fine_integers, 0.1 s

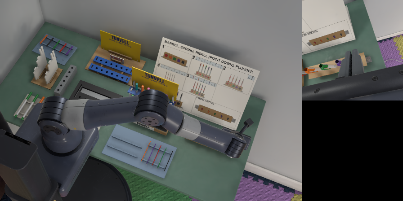R 361 -596 164, 64 2 -77, 3 -100 0, 3. Base. Camera -488 -543 1689, 48 17 -86, 41 -91 4
36065,-59604,16437,-29428,-375,-10664,297,0,0,0

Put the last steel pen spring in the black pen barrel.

36095,-59605,16151,-29424,-379,-10665,0,-3,-6,0
